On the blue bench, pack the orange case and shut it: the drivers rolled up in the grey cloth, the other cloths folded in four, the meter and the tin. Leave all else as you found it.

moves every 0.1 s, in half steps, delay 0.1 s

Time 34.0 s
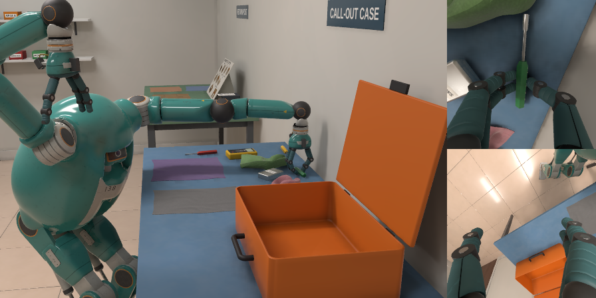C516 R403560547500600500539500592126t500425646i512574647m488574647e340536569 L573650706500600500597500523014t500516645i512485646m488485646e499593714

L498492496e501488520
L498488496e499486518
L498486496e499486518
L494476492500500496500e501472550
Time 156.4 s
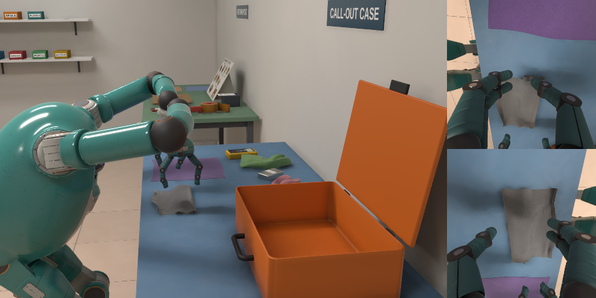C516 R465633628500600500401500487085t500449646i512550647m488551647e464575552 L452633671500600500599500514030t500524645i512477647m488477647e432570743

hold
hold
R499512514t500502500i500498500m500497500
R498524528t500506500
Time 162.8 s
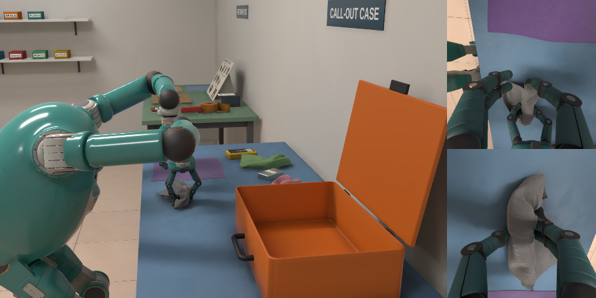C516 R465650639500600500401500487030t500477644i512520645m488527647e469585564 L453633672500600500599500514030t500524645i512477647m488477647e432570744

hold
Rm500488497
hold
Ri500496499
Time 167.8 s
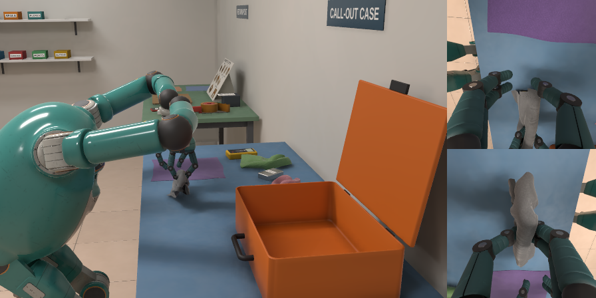C516 R465633637500600500401500487001t500492644i512508646m488511647e467577562 L453633672500600500599500514030t500524645i512477647m488477647e432570744

Rt500503499i500498499
hold
Rt500505498i500497499m500494498
Rt500506498i500496499m500493498
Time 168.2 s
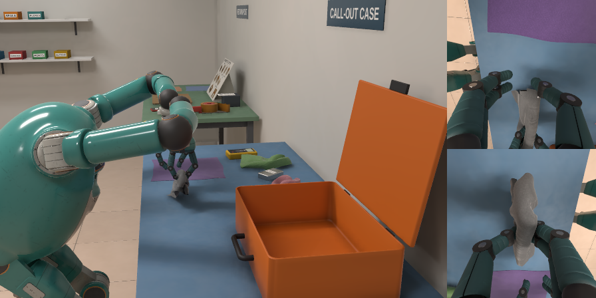C516 R465633637500600500401500487002t500491645i512508646m488511647e467577562 L453633672500600500599500514030t500524645i512477647m488477647e432570744

Rt500507497i500495498m500493497
Rt500507497m500492497
Rt500508496i500494497m500491496
Rt500505498i500496499m500493498
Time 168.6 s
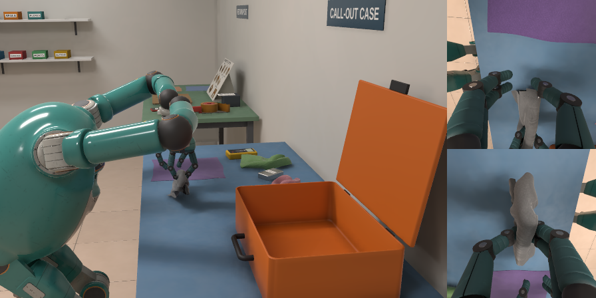C516 R465633637500600500401500487001t500491645i512508646m488511647e467577562 L453633672500600500599500514030t500524645i512477647m488477647e432570744

Rt500504499i500497500m500494498
hold
Ri500497499
Rt500506497i500496498m500493497
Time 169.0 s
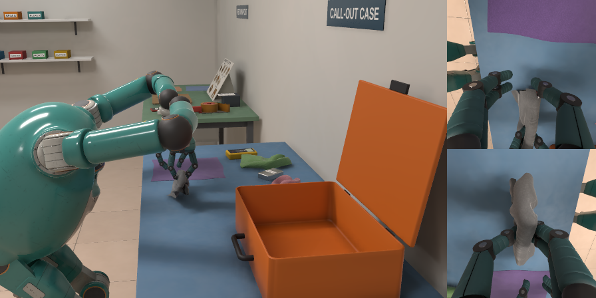C516 R465633637500600500401500487002t500491645i512508646m488511647e467577562 L453633672500600500599500514030t500524645i512477647m488477647e432570744

Rt500507497i500495498m500492497
Rt500508497i500494498m500491497
Rt500507497i500495498m500492497
Rt500504499i500497499m500494498
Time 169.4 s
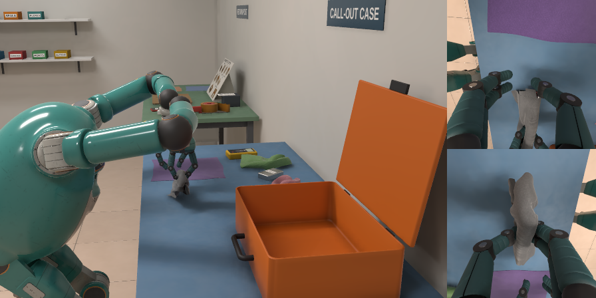C516 R465633637500600500401500487001t500492645i512508646m488511647e467577562 L453633672500600500599500514030t500524645i512477647m488477647e432570744

hold
R506500500502500500500t500505498
R516500499508502500500t500506497i500496498m500493497
R524498499512502503500t500507497i500495498m500492497
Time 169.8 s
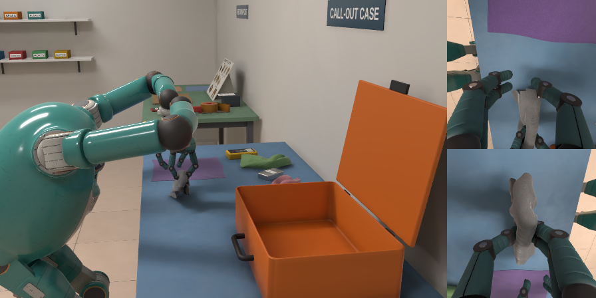C516 R466633637500600501401500487001t500491645i512508646m488511648e467577561 L453633672500600500599500514030t500524645i512477647m488477647e432570744

R526498500514500503500t500508497i500494498m500491497
R524498499514498501500t500505498i500496499m500493497
R524500497514500501500
R524498497512500501500
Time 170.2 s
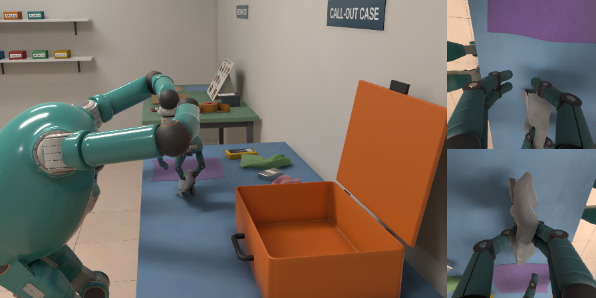C516 R471633637498599511401500487001t500491645i512508646m488511648e466579556 L453633672500600500599500514030t500524645i512477647m488477647e432570744

R524498499512500501500t500506498
R526500500514500503500t500507497i500495498m500492497
R526500500514500503500i500494498
R518500499510500501500t500508496i500494497m500491496
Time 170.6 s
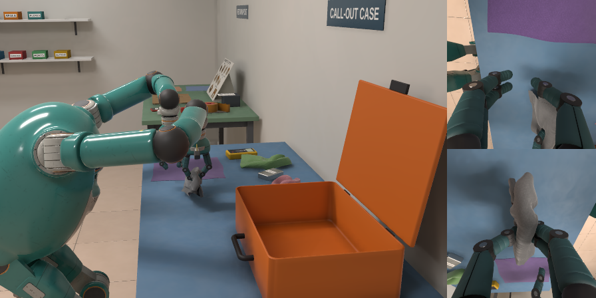C516 R477633637497598521401499487001t500491645i512508646m488511648e465582552 L453633672500600500599500514030t500524645i512477647m488477647e432570744

R508498500t500509496i500493497m500490496
Rt500510496
Ri500493497m500489496
hold
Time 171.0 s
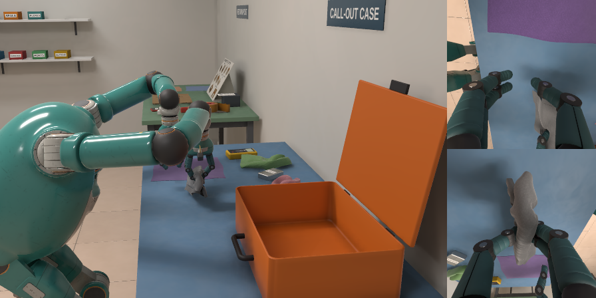C516 R479633637497597524401500487000t500492645i512507646m488511647e465583550 L453633672500600500599500514030t500524645i512477647m488477647e432570744

hold
hold
hold
hold
hold
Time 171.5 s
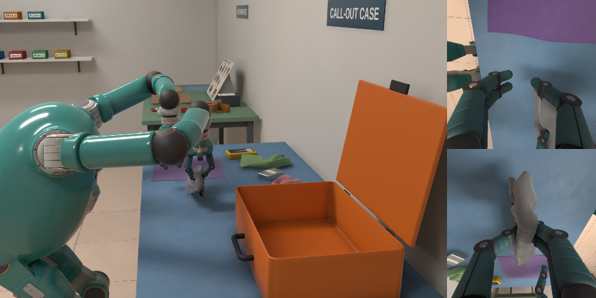C516 R479633637497597524401500487000t500492645i512507646m488510648e465583550 L453633672500600500599500514030t500524645i512477647m488477647e432570744

R500506498
R498512498
R498514500
R496514500
R494512500
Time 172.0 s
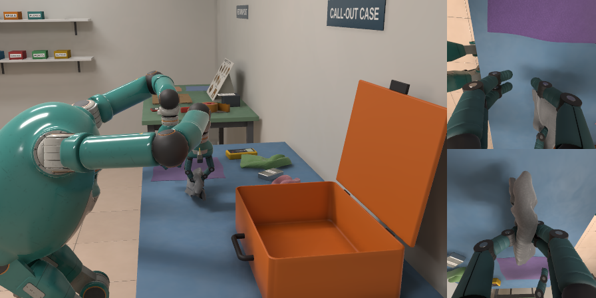C516 R478635637497597524401500487000t500492645i512507646m488510648e465584550 L453633672500600500599500514030t500524645i512477647m488477647e432570744

R492508498
R490506497
R488508499
R490508499
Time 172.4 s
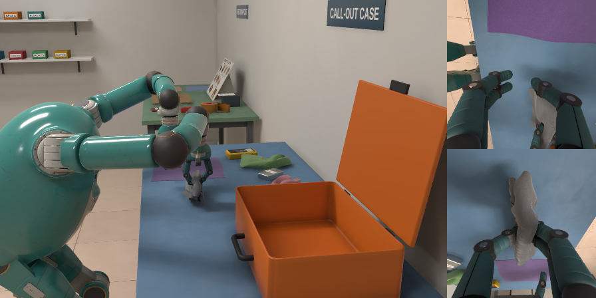C516 R477637637497597524401500487000t500492645i512507646m488510648e465585549 L453633672500600500599500514030t500524645i512477647m488477647e432570744

R490508499
R490508499e498496496
R490506499
R488504497
